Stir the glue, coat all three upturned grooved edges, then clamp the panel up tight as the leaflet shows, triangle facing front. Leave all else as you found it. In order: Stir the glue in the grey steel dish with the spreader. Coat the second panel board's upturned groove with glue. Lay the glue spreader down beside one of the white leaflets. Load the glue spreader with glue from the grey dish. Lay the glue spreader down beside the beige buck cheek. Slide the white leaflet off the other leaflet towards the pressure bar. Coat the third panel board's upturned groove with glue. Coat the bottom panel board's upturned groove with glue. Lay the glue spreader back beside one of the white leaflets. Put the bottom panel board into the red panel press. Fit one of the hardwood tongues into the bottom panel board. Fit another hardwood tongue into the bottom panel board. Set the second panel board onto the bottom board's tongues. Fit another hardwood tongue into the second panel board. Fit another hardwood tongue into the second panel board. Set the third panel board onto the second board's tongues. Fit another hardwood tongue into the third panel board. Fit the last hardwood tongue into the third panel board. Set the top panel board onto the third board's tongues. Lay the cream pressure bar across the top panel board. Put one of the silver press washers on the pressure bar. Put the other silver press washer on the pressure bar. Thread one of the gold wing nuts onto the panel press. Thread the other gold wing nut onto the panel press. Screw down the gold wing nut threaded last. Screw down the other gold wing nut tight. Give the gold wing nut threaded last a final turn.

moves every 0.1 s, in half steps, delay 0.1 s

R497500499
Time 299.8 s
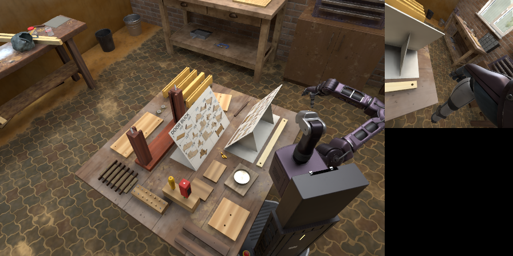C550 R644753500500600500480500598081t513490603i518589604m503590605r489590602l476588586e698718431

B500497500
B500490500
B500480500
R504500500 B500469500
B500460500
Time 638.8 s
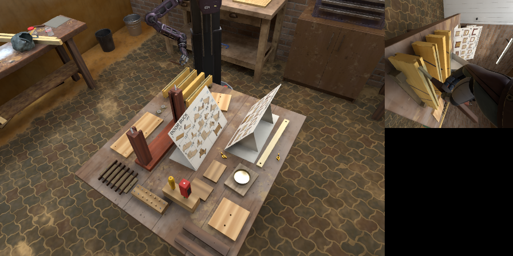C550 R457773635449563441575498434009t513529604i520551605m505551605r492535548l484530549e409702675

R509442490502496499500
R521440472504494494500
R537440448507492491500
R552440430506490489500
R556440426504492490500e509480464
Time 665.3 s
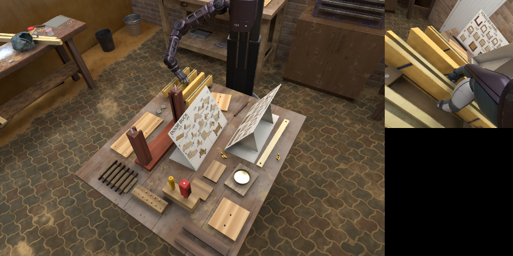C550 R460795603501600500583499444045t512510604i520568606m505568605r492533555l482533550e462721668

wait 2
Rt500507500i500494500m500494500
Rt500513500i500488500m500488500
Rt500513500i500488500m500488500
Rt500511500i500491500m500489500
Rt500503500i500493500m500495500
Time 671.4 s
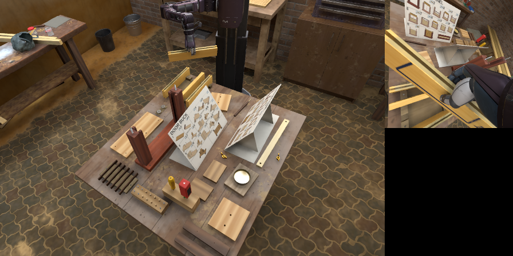C550 R481725597496597523513524404019t512523604i520555605m505555605r492533549l484530549e440686664

B476442533
B475439534
B475438535
B474436535
B474436536
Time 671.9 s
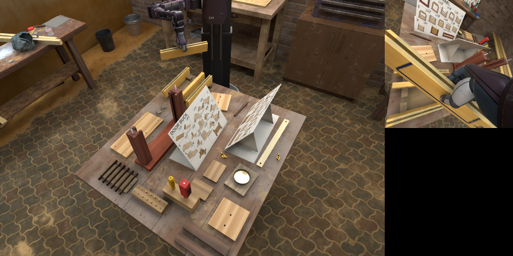C550 R466725608493597523525524406019t512523604i520555605m505555605r492533549l484530549e417686668

B474436536
B474435536
B474436536
B475438535
B476440533
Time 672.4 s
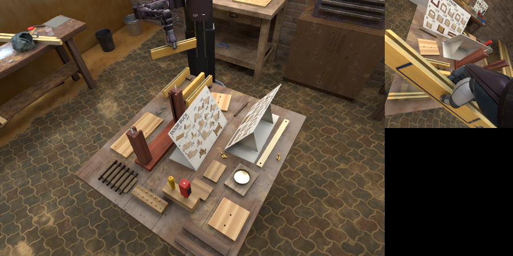C550 R449725617490597521537524410019t512523604i520555605m505555605r492533549l484530549e392686670

B477442532
B477445531
B479449529
B480453527
B482457524
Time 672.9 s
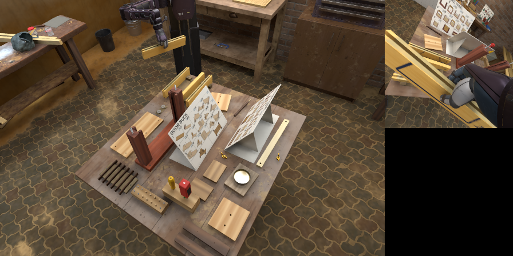C550 R432725623488597520547523415019t512523604i520555605m505555605r492533549l484530549e370686669

B484462522
B486466519
B488472516
B490478513
B493483509
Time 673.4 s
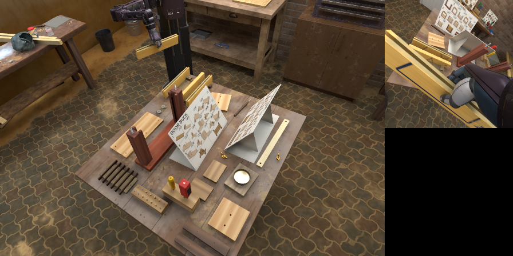C550 R420725625486597519554523419019t512523604i520555605m505555605r492533549l484530549e354686666

B495489506
hold
hold
hold
B500499501
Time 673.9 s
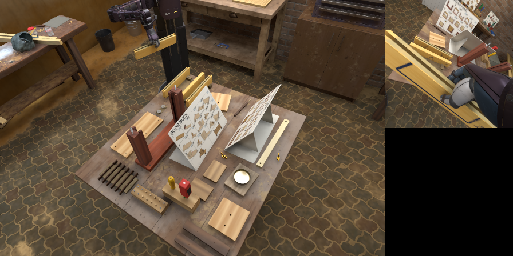C550 R419725626486597519555524420019t512523604i520555605m505555605r492533549l484530549e352686666

B501496502
B503492504
B505487507
B506482510
B508478512
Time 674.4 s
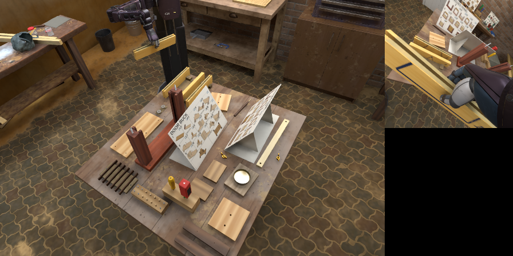C550 R417725623486597519557523421019t512523604i520555605m505555605r492533549l484530549e349686661

B510474515
B512470517
B513465520
B514461522
B516458523
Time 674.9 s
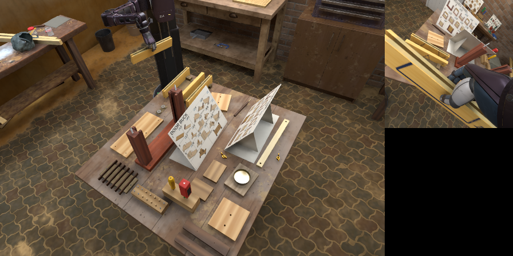C550 R412725614485597518561524424019t512523604i520555605m505555605r492533549l484530549e343686649

B518454525
B519451527
B520448530
B521446531
B522443532
